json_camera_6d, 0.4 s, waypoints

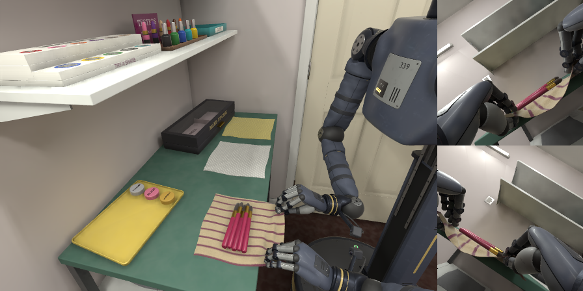R 191 200 722, -87 41 26, -49 -76 -42, 0, tips 15 41 125, 21 50 126, 4 48 125, -13 47 122, -28 49 110. L 139 282 598, -77 25 58, 47 85 26, 7, tips 15 -32 124, 21 -52 126, 4 -55 125, -12 -58 121, -28 -64 110. Base. Camera 1021, -6 -86 -50
{"right": {"position": [0.191, 0.200, 0.722], "rotation": [-0.026, 0.497, -0.867, -0.489, -0.763, -0.422], "gripper": 0.000, "thumb": [0.015, 0.041, 0.125], "index": [0.021, 0.050, 0.126], "middle": [0.004, 0.048, 0.125], "ring": [-0.013, 0.047, 0.122], "little": [-0.028, 0.049, 0.110]}, "left": {"position": [0.139, 0.282, 0.598], "rotation": [0.428, -0.472, 0.771, 0.468, 0.845, 0.258], "gripper": 0.007, "thumb": [0.015, -0.032, 0.124], "index": [0.021, -0.052, 0.126], "middle": [0.004, -0.055, 0.125], "ring": [-0.012, -0.058, 0.121], "little": [-0.028, -0.064, 0.110]}, "base": [0.000, 0.000, 0.000]}

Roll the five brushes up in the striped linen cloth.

{"right": {"position": [0.191, 0.200, 0.722], "rotation": [-0.026, 0.497, -0.867, -0.489, -0.763, -0.422], "gripper": 0.000, "thumb": [0.017, 0.063, 0.116], "index": [0.020, 0.038, 0.120], "middle": [0.005, 0.042, 0.122], "ring": [-0.013, 0.047, 0.121], "little": [-0.027, 0.049, 0.110]}, "left": {"position": [0.142, 0.284, 0.597], "rotation": [0.428, -0.477, 0.768, 0.479, 0.840, 0.255], "gripper": 0.000, "thumb": [0.015, -0.040, 0.124], "index": [0.021, -0.046, 0.124], "middle": [0.004, -0.047, 0.125], "ring": [-0.012, -0.050, 0.122], "little": [-0.028, -0.054, 0.109]}, "base": [0.000, 0.000, 0.000]}
